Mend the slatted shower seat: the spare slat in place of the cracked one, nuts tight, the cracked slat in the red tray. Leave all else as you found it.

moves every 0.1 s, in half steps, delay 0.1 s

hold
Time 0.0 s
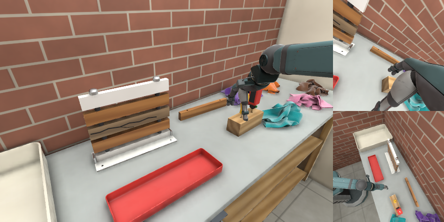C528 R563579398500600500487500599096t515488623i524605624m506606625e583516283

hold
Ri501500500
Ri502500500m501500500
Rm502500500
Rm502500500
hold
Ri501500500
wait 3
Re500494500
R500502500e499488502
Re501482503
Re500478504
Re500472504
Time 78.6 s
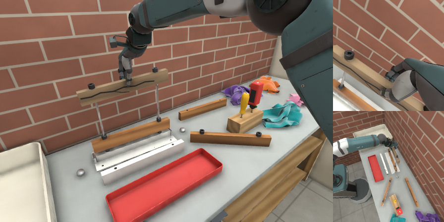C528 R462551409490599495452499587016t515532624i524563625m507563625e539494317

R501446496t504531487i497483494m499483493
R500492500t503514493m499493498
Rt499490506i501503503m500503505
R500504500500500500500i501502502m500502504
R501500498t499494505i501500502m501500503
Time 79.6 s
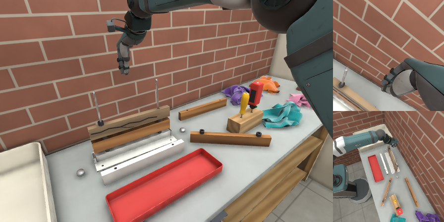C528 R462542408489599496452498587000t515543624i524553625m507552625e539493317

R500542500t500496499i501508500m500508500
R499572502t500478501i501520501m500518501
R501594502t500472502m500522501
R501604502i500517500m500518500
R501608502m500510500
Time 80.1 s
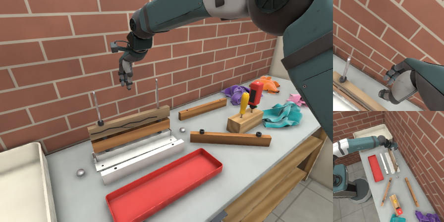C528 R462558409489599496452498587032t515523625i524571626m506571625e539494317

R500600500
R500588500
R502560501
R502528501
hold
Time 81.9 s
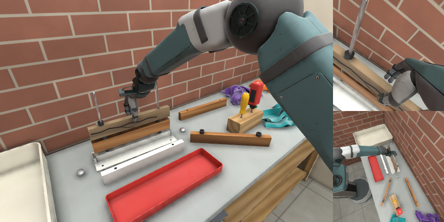C528 R463590409490599495451500587040t515520624i524575625m507575625e534501324

Rt500509498i499494499m499494499
Rt500497500i500499500m500500501
R501498498t500497501
Rt500500502i501497501m500496501
R500500500t500503501m500495500
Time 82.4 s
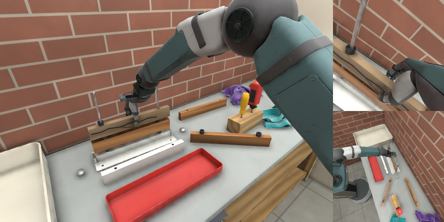C528 R463593409490599495451500587035t515522624i524572625m506572626e533502325

Rt500505500i500495500m500494500
Rt500506500i500494500m500494500
Rt500506500i500494500m500494500
Rt500505500i500495500m500494500
Rt500501499i500499499m500498499
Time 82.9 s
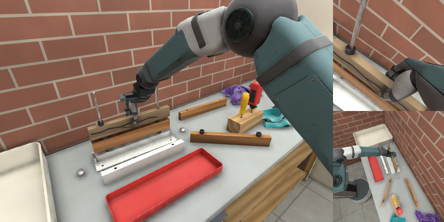C528 R463593409490599495451500587020t516529625i524564626m506564626e533502325

Rt501513496i499494498m500493497
Rt502524491i498488496m499488494
Rt503532486i497484494m499483492
Rt503531487
R500498500
R498498501
R498496501
R500490500502500501500
R500466500
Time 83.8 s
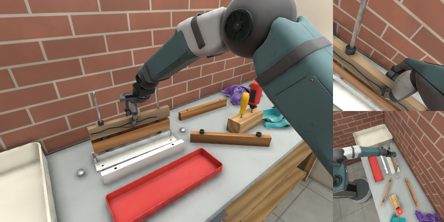C528 R463593409490599495451500587016t515532624i523563625m507563625e533503325

R500444500
R500426500
R501424498
R501424498
R500424500
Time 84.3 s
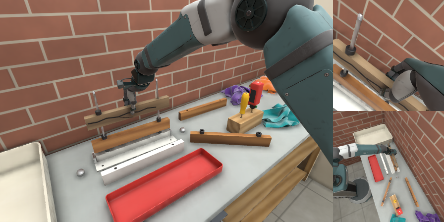C528 R463580409490599496451499587016t515532624i523563625m507563625e536498322

R500426500500500500500
R500426500
R500428500
R500434500
R500458500
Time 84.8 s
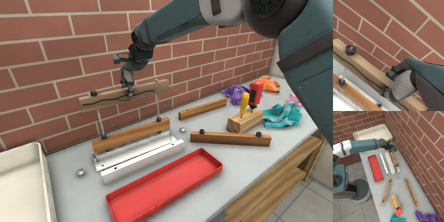C528 R463561409490599496451499587016t515532624i523563625m507563625e538495318

hold
R500498500
hold
hold
R500494500
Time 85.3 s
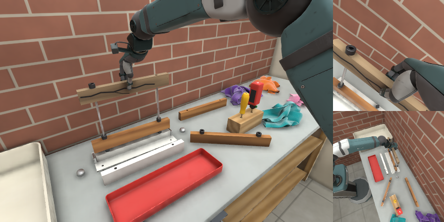C528 R463556409490599496451499587016t515532624i523563625m507563625e539494318

R500486500
R500466500
R500448500
R500438500
R501440498
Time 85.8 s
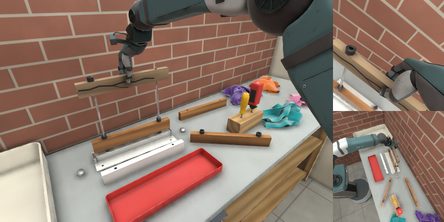C528 R462549409490599496451499587016t515532624i523563625m507563625e539494318

R501460498
hold
R500496500
hold
R503496497
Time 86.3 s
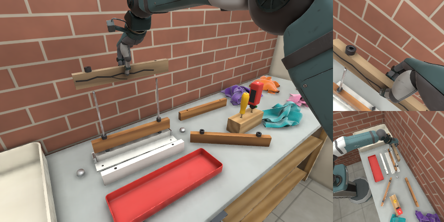C528 R462542409490599496451499587016t515532624i523563625m507563625e539494317

R516490480
R531482461
R550486437
R560500425
R563524422499498498500
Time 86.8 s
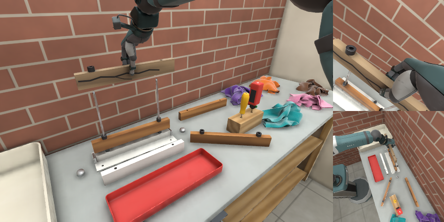C528 R470540400490599496451498587016t515532624i523563625m507563625e545487310

R560542425
R556558430
R553566434
R550572437501498498500
R547574440
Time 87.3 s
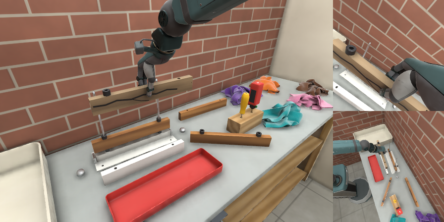C528 R484554381491599496451499587016t515532624i523563625m507563625e557478294

R547578442
R547578442
R544580446499500498500
R541584449
R535590456
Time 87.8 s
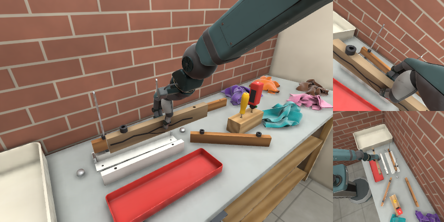C528 R496574367492600496450499587016t515532624i523563625m507563625e563476286

R529596462501498498500
R521600475
R515600483
R507588489
R504568495
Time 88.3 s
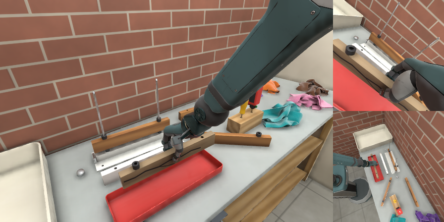C528 R502599360493600496449499586016t515532624i523562625m507562625e558478293

R501538498
R500514500
hold
hold
R503522497
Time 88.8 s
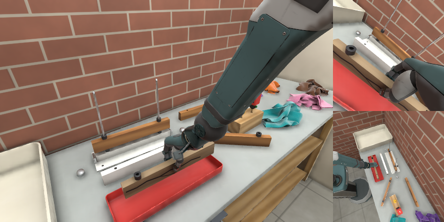C528 R502607359493600496449499586016t515532624i523562625m507562625e553481300

R507546491499500498500
R506556493
R503548497
R501538498
R500530500
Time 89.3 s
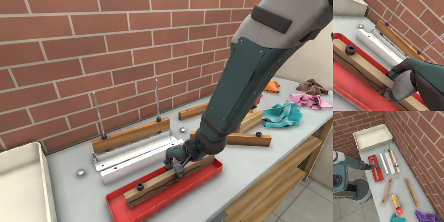C528 R503618358493600496449500586016t515532624i523562625m507562625e547485307

R500516500500500500500
Ri498486495m498483492
hold
R500500500
Rt503523491i499489496m501488494
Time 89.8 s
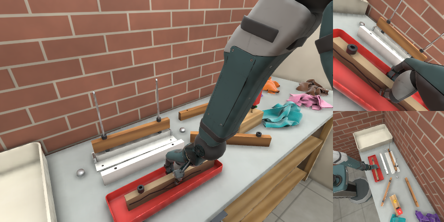C528 R503621358493600496449500586016t515531624i523562625m504562625e545487310

Rt501508498i500496499m501496498
Rt500499500i500501500m500501500
Rt500497500i500503500m499503500
Rt500496500i500505500m499505500
Rt500491500i500510500m500509500
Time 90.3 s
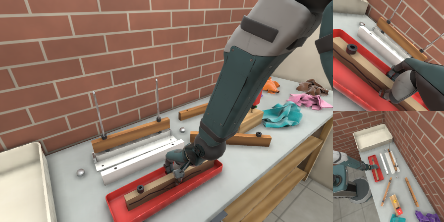C528 R503621358493600496449500586022t515528624i524565625m505565626e545487310

Rt500493500i500506500m501506500
Rt500496500
hold
Rm501500500
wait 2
R500478500
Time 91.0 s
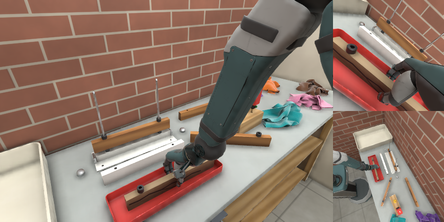C528 R503621358493600496449500586036t515521624i524572625m506572626e545487310

R500458500
R500444500
R500448500
R500468500
R500488500
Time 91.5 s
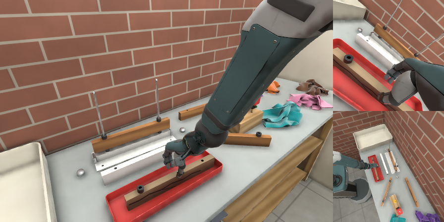C528 R503610358493600496449500586035t515521624i524572625m507572626e551482303

hold
hold
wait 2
Rt500497501i500505502m499496498
Rt500487502i497516503m499483486
Rt500475500i494526500m499474469
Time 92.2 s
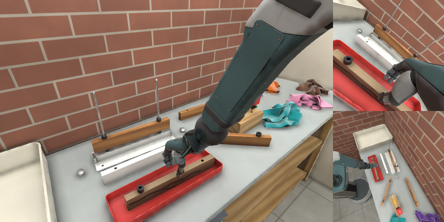C528 R503609358493600496449500586036t515521625i524573626m506571625e551481301

Rt500472498i493526497m500478460
Rt500479497i494517496m501490469
Rm501498481
hold
Rm500500495
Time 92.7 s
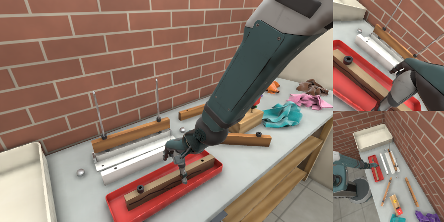C528 R503609358493600496449500586070t515489623i516605624m506543579e551481301

R499494502t500505501i500491501m500500498
R496470507503494497500t500511501i500483501
R489446518504488493500t500515501i500485501
R474440541506482487500t500512500i500489500
R460452564506478485500t500511500
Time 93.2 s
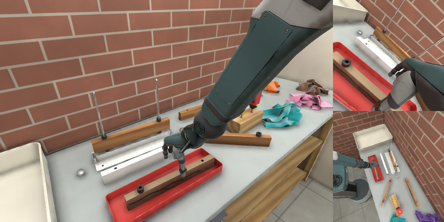C528 R502604360496600497445500584053t515499625i515590625m506543574e554480298

R449470581509474484500i500490500m500500499
R445478588509472482500i500499500m500500499
R444482590509472482500t501510500i501491500m500500499
R443484592509472482500t500501500i500503500m500500501
R443484594509472484500m500500501
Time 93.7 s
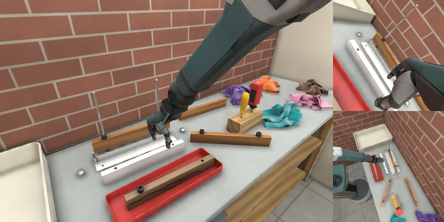C528 R490595379511599504428505570036t515511625i515581625m506543574e548484306

R443484592511472484500
R443484592511472484500t500498500
R443484592509470484500
R443484592509472484500
R444484590511472484500
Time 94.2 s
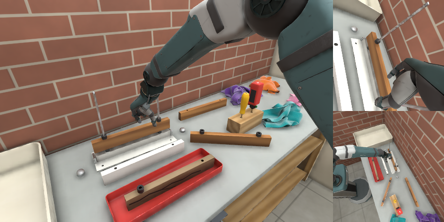C528 R476591404524596516415513550038t515510625i515584625m506543574e537497321

R443482592511470484500
R444482590510472486500
R452486578507478489500
R461486566506484493500
R475488545505490495500
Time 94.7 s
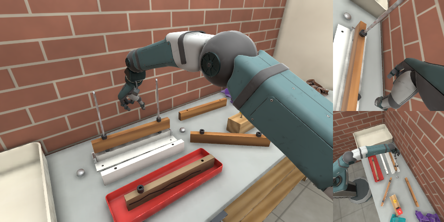C528 R463588426532590529407523530039t515510625i515584625m506543574e526521336

hold
R498494508
hold
hold
hold
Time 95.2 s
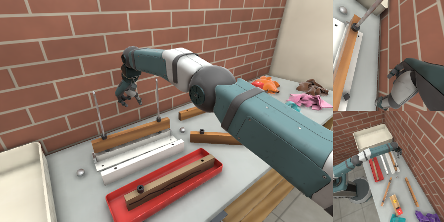C528 R460586432532589532407524526039t515510625i515584625m506543574e523535340

R500498500500500500500
Ri506493500
Ri506490502
Ri506493502
Ri503492501
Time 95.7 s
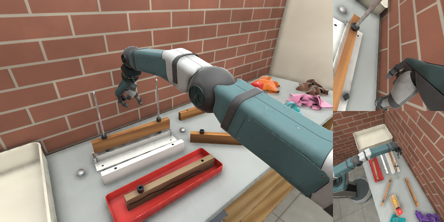C528 R460586432532589532407524526036t515510625i520578626m506543574e523535340

Ri501492501
Ri500492500
Ri499490500
Ri499488498
Ri499488498
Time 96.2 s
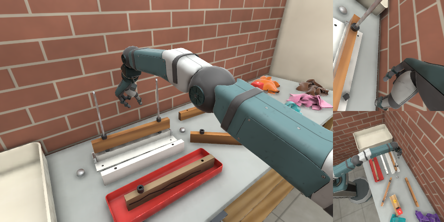C528 R460586432532589532407524526030t515510625i522566628m506543574e523535340

hold
hold
hold
hold
R508522500501504502500
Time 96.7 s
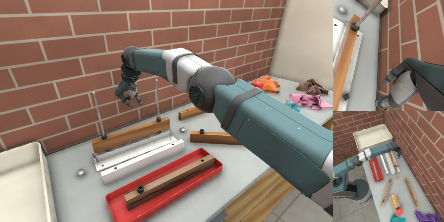C528 R460586432532589532407524526024t515510625i521554626m506543574e523535340

R520544501503508505500
R527556501504510507500i500501500
R527558501504510507500
R525560501504508507500
R527560501504508507500
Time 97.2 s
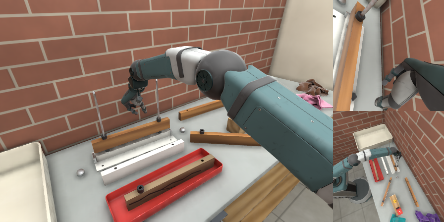C528 R465598433530590532408519533024t515510625i521555626m506543574e526527339

R527558501502508507500
R527558501503508505500i500499500
R523558500501506502500
R520558501
R512548501500502500500
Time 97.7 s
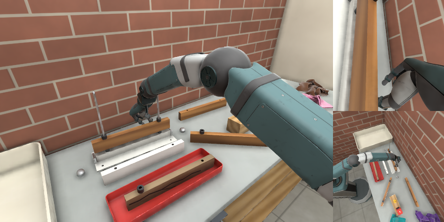C528 R471613433528590532409514539024t515510625i521554626m506543574e529525340

R506538502
R502528501i500501500
R502524501
R502522501
R500520500
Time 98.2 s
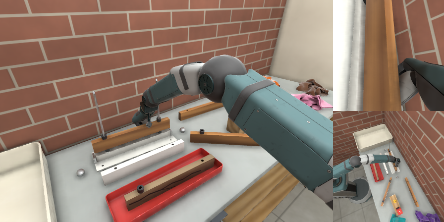C528 R472622433528590532409514540024t515510625i521555626m506543574e528530342

R501514498
Ri500499500
R500500500
hold
Rt501509500
Rt500506501
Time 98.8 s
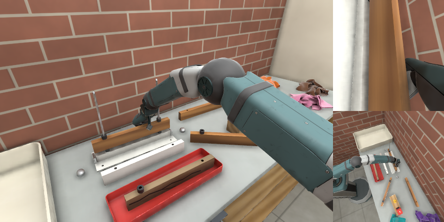C528 R472624433528590532409514540024t515510625i521554626m506543574e528531342

Rt500505501i500501500
Rt500505501
Rt501507500
Rt501507500
Rt501507500
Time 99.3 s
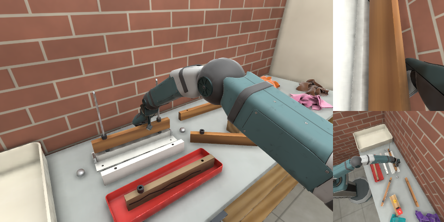C528 R472624433528590532409514540015t516519626i521555626m506543574e528531342

Rt501506500i500499500
Rt501506500
Rt501506500
Rt500508499i499500500
Rt499508499i499502500
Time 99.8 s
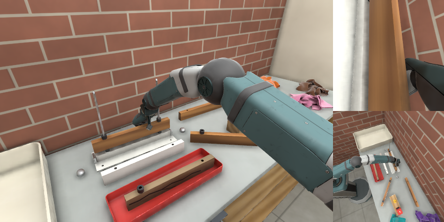C528 R472624433528590532409514540007t517528626i521555626m506543574e528531342

Rt499509498i500502500
Rt499508498
Rt500508498i500496499
R500494500t501508498
R500482500
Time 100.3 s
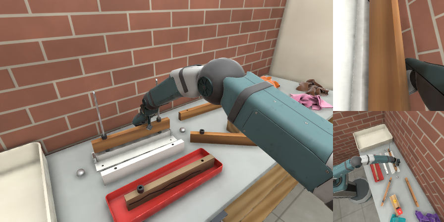C528 R472624433528590532409514540002t515534625i521559627m506543574e528531342

R500466500
R500452500
R497442497
R491438495500498500500
R485436494
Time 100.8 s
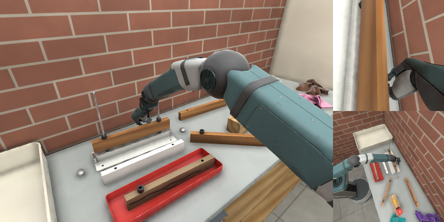C528 R472615433528590532409514540001t515536625i521560627m506543574e529526340

R483436493500498500500
R480436490500496500500
R478434490
R478436490498496499500
R480438490
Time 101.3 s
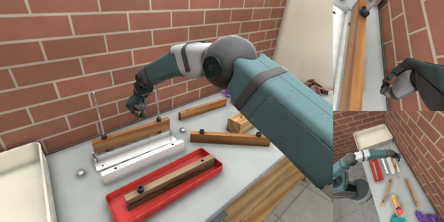C528 R467599431527590533408514537001t515536625i521560627m506543574e529520337

R485452494500498500500
R493476496
hold
hold
hold
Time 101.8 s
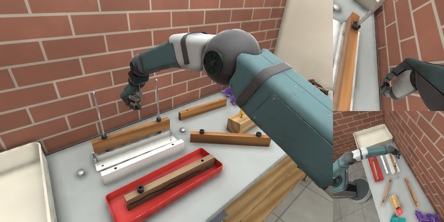C528 R464589429527591533408514536001t515536625i521560627m506543574e529517335

R504478495502498501500
R510462486504498501500
R523470469506498502500
R536496452506498502500
R551516435508498502500
